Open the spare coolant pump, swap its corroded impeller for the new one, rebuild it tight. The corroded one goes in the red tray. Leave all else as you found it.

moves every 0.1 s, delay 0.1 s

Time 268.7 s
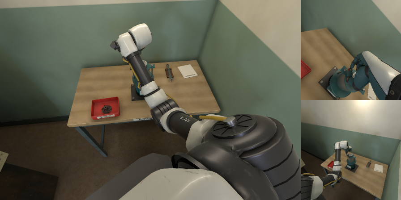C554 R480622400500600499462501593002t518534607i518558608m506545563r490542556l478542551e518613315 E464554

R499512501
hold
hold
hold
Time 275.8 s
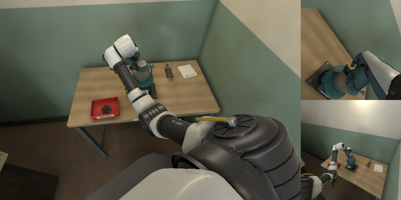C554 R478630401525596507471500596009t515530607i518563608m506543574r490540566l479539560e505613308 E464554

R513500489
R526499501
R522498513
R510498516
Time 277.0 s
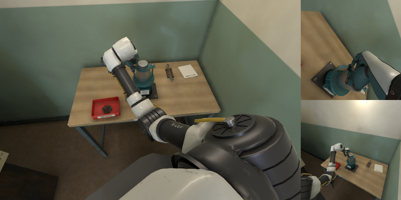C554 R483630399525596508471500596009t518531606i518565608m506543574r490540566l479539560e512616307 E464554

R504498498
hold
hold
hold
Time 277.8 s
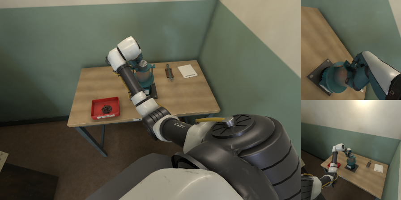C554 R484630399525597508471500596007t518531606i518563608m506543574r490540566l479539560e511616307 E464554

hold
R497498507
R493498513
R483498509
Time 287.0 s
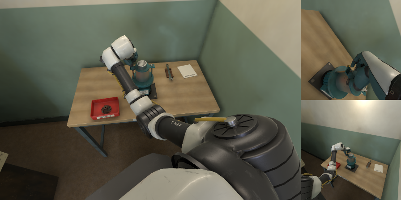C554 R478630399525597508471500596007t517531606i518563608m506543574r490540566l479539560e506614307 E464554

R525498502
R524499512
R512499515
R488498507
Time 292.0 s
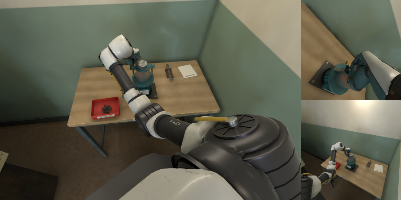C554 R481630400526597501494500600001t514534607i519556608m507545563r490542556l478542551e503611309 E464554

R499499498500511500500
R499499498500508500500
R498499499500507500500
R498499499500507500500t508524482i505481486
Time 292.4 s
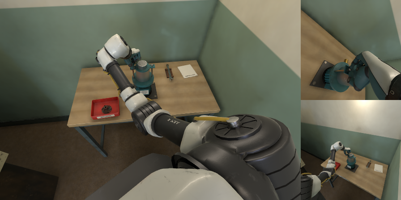C554 R481630400526597498507500600001t514535607i519556607m507545562r490543556l478542551e501610310 E464554

R498499499500506500500
R498500499500506500500
R498500499500507500500
R498499499500507500500
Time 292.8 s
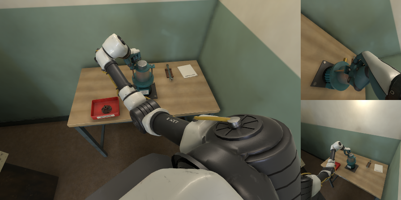C554 R481630400526597496516500599001t514535607i519556607m507545562r490543556l478542551e500608311 E464554

R498499499500507500500
R498499499500506500500
R498499499500507500500t509524481i505482487
R497499499500512500500
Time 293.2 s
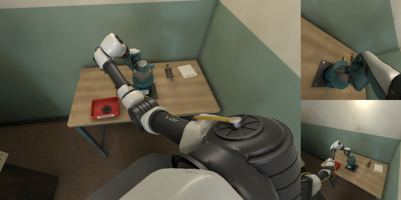C554 R481630400526596493525500597000t514535607i519556607m507545562r490543556l478542551e499606312 E464554

R497499500500515500500
R495499501500511500500
R495499502500505500500
Rt507522483i504483488
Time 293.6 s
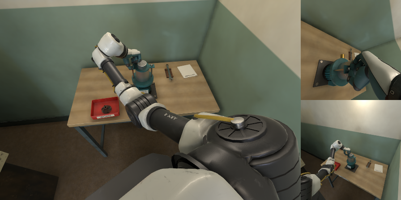C554 R481630399525596490539500592000t516537606i519555607m507545562r490543556l478542551e496603314 E464554

hold
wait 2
R498499500500500500500
hold
hold
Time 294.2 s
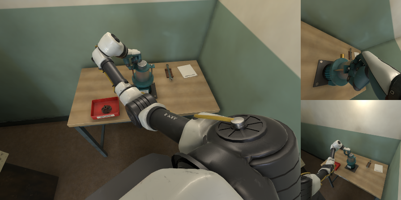C554 R482630399525596490540500592000t517537606i519554607m507545562r490543556l478542551e497604313 E464554

hold
Rt505521487i503485490
R495499502t502510494i501493496
R493499503500499501500t500499500i500501500
R493499504t501497500i500502500
Rt501495500i499505500
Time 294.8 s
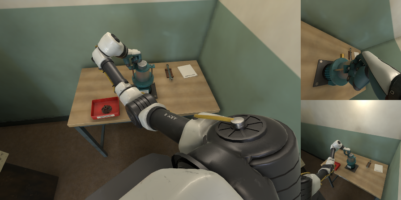C554 R481630399525596490539500592000t516536606i519555607m507545562r490543556l478542551e496603314 E464554

Rt502493500i499509500m500499504r500498502l500499501
Rt503494500i499509500m500499506r500498506l500499503
Rt502495500i499505500m500500506r500500505l500499503
Rt501500500i500501500m500500506r500500503l501498506
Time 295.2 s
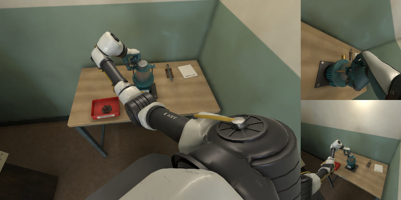C554 R481631400524596489539500592012t518528607i518565607m507544567r490541560l478541553e497603313 E464554

R501497498501495500500t500502499i500499500m500499505r500500502l500499503
R500498498500487500500t499503500m500499504r500500502l500500503
R500499498500481500500r500500502l501500502
R499498498500479500500m500500502r500500502l501500502
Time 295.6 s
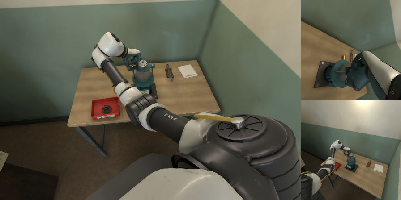C554 R481630400525596492529500596010t518529606i518564608m507543573r490541563l478540558e499606312 E464554

R500498499501478500500r500500502
R500498499500478500500l500500501
R500498499500479500500r500499501
R499498498500479500500r500499501
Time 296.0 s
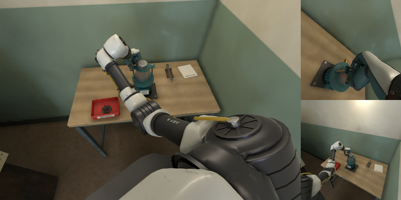C554 R481631400527596500500500600009t517530607i518564608m507543574r490541565l479539559e503611309 E464554

R499498498500479500500
R500498498500479500500
R500498499500479501500
R500498499500478501500
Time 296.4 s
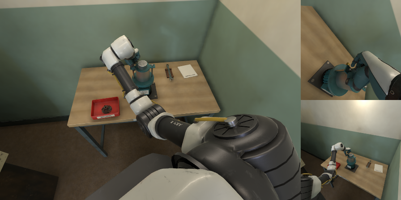C554 R481630400526596507472500596009t517530607i518564608m507543574r490540566l479539560e508614308 E464554

R500498499500478500500
R499499498500479500500
R499498498501479500500
R499498498500479500500
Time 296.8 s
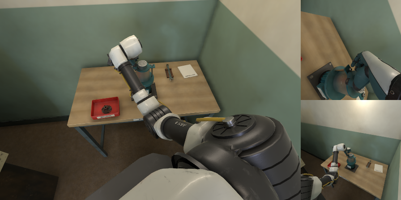C554 R480631401522596514446500584009t517530607i518564608m507543574r490540566l479539560e514616309 E464554

R500498499500485500500
R500498499500492501500
hold
hold
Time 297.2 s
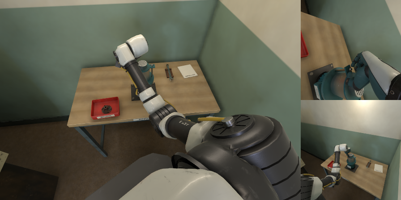C554 R480631401519597518432500573009t517530607i518564608m507543574r490540566l479539560e518616310 E464554

hold
hold
R500498499500501500500t501505500i501495500
R500498499500502500500
R500498498500502500500t500504500i500495500
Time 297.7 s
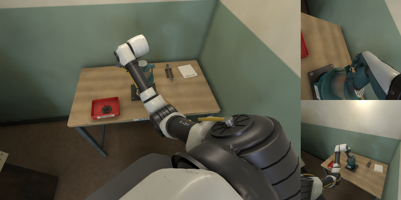C554 R480630401519597518432500574004t518533607i518561608m507543574r490540566l479539560e518616310 E464554

R499498498500502500500t500498500i500495500
R499498498500504500500t500497499i500498500
R499498499500506500500t501504497i501494497m500500498r500500499l500500499
R500499498500511500500t501511494i502490493m500500497r500500497l501500497
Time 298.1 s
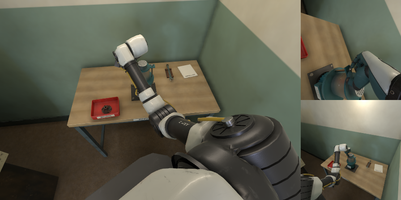C554 R480630401520597517436500577003t518533606i518558608m507543574r490540566l478539559e516616310 E464554

R500499498500516500500t502515493i503487492m500500497
R500499498500520499500i503487492m500500497r500500497l501501497
R500499499500521499500t503517491i504484490m500500497r500500497l501500498
R500499499500520500500m500500497l500500498
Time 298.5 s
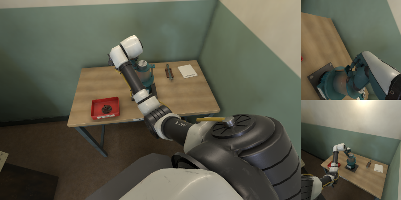C554 R480630401524597511456500590002t517534606i518557607m507544570r490540562l479540556e511615309 E464554

R500499499500520500500t503518490i503483490m500500497r500500497l500500498
R500499499500520500500t504519489i504483490m500500497l500500498
R500499499500520499500t504519488m500500497r500501498l500501498
R500499498501520500500t505520487i504483489m500501498
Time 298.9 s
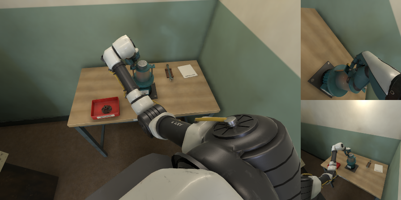C554 R481630401525597504482500598001t515534607i519556608m507544566r490540559l479540553e506613309 E464554

R499499498501520500500
R499499498500515500500t506521486i504482488m500501499r500501499l500501499
R499499499500510499500
R499500499500507500500t506522485i504481487m500500499
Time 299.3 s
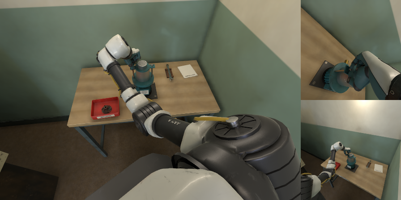C554 R481630400526597500502500600001t515534607i519556608m507545565r490541558l478541552e502610310 E464554

R499500499500507500500t507523484r499501499
R499500499500507500500
R499500499500507500500t507524482i504480485m500500499l500500499
R499500499500507500500
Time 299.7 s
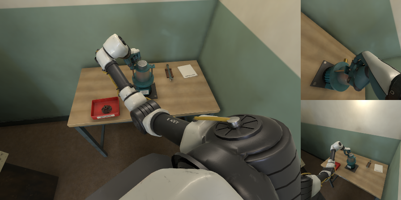C554 R481630400526597497512500599001t514534607i519556608m507545564r490542557l478541552e501609310 E464554

R499500499500507500500
R499500499500507500500
R500498499500500500500
hold
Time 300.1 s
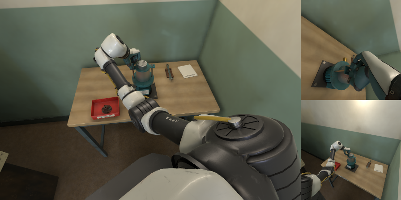C554 R481630400526597495519500598001t514535607i519556608m507545563r490542557l478541551e500607311 E464554

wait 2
Rt509524481r500501499
Rt508522484i503483488
Rt503510495i501492496
R499499499500499500500t499499500i500501500r500499501
Rt499497500i500503500
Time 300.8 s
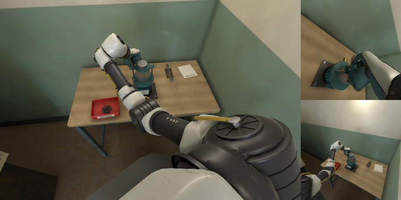C554 R481630400526597496516500599001t514535607i519556608m507545563r490543556l478541551e500608311 E464554

R499499499500500500500t500495500i500505500
Rt501490500i499510500m500499504r500499502l500499503
Rt502494499m500500506r500497503
R500497498t503498499i499505500m500500506r500499506l501498504
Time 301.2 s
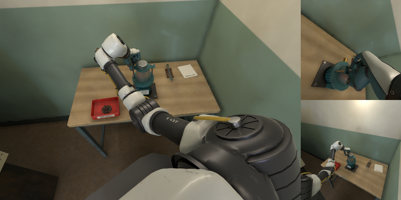C554 R481630400526596496516500599012t514527607i518564608m507544565r490541558l478541553e500608310 E464554

Rm499500506l501499504
Rm499499505r500500503
Rr500500502l500500503
Rt501503500i500496500m500500502r500500503l500500503
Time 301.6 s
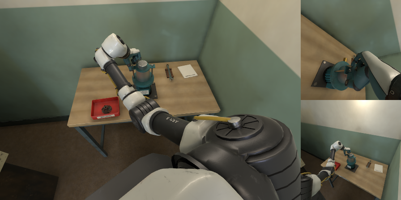C554 R481630400526596496516500599013t517527606i518567608m506543573r490540563l478539557e500608311 E464554

R500491499t500504499i500496499r500500502l501500502
R500482499t500502500i500498500
R504475499501499501500t500505498i501495498m500500499
R509475499501497502500t500500501i500499500m500500501
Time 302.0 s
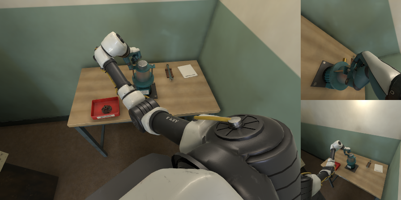C554 R481626400526597496516500599009t517530606i518564607m506543574r490540566l479539559e500607312 E464554

R520481501501493505500t501504499i501495498m500500499l500500499
R530488503500490508500t500499501i499501501m500500501l500499500
R538494504500487511500
R539496505500485512500l500500501
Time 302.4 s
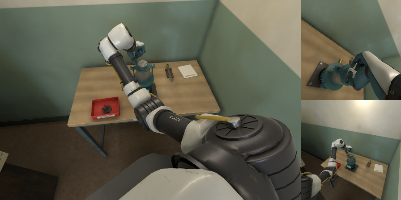C554 R489620401518598499506500600005t518532606i518561607m506543574r490540566l479539559e512611314 E464554

R538497504500484513500
R537498504499484513500i500501500
R536501504499485512500
R536505504498486511500
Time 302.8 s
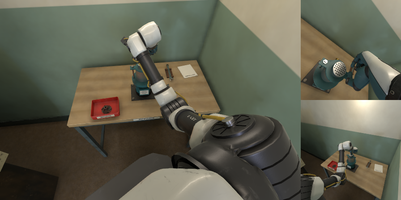C554 R503620404502600500485500599007t517531606i518563608m506543574r490540566l479539560e539613318 E464554

R528513502498489510500
R518520501498492508500
R508522500
R502516499500498502500
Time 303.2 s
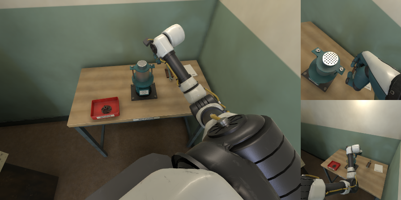C554 R512627405490600497471500596007t517531606i518563608m506543574r490540566l479539560e557611317 E464554

R499508499
hold
hold
hold
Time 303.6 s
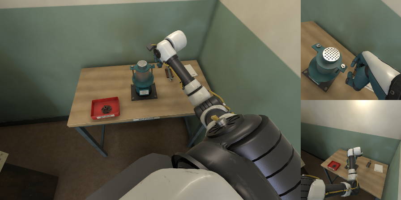C554 R513630405489599497471499596007t517531606i518563608m506543574r490540566l479539560e559611316 E464554

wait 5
R499498499
hold
hold
R492499499
R483500500
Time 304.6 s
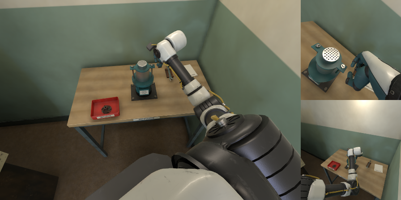C554 R512630405489599497471499596007t517531606i518563608m506543574r490540566l479539560e557611316 E464554

R473500496500500499500
R470499492
R480499485
R494498484t503501499
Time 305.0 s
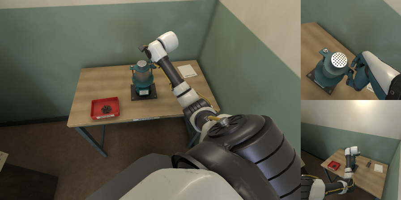C554 R502630403490599497470499596008t517531607i518563608m506543574r490540566l479539560e547615315 E464554

R514500491
R525498502
R520498512
R507499514i500497499
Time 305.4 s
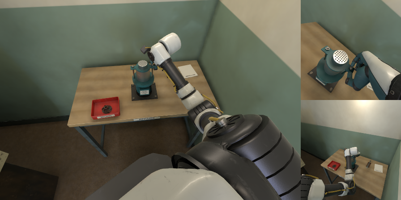C554 R509631403491600497471500596008t518531606i518564608m506543574r490540566l479539560e555613315 E464554

R485498506
R473498495500500500500i500499500
R479498486
R490498483
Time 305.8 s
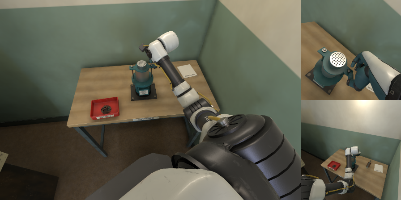C554 R502630403490599497470500596008t517530607i518563608m506543574r490540566l479539560e547615315 E464554

R513499491
R525499501500499500500
R518499506500493500500
R510499506500487499500
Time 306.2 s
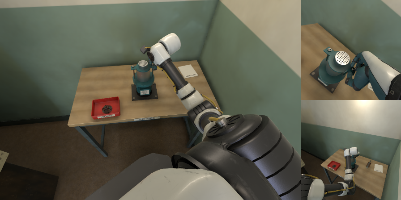C554 R509631402491600497468500595008t518531606i518564608m506543574r490540566l479539560e557613315 E464554

R496499503500482501500
R491497502500482500500
R491498501500482500500
R493497500500482500500
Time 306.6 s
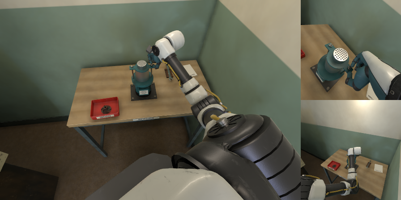C554 R506631403491599494446500584007t518531606i518563608m506543574r490540566l479539560e555610318 E464554

R497498500501488500500
R500498499
hold
R501498498500500500500
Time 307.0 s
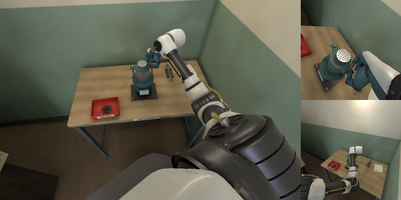C554 R506631403492599494437500578007t518531606i518563608m506543574r490540566l479539560e556609319 E464554

hold
hold
Rt500505500i501495500
R499498499500501500500
R499498499500502500500i500495500
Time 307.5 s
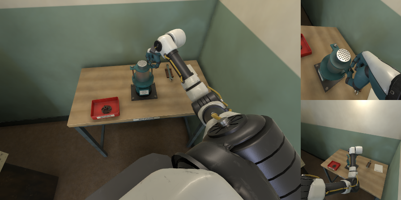C554 R506631403492599494437500578003t518533607i519559608m506543574r490540566l479539560e556609319 E464554

R499498499500503500500t499498500i500495500
R499499499500504500500t500502498i500496498l500500499
R499499498500506500500m500500498r500500499
R500499498500511500500t501505498i501496497r500501498l500500498
